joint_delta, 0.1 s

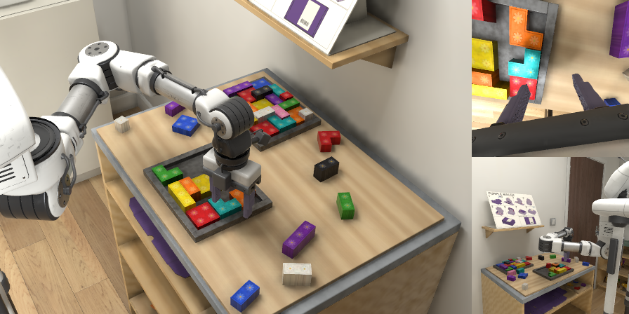R joints -53 93 82 129 -98 -94 80, 598 -76 93, 0 0 -100, 39 -92 0, 69. Torso joints 641. Base. Camera 148 -792 953, 41 64 -65, 84 -54 0

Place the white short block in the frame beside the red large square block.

R591513511460503514361500 B500500500
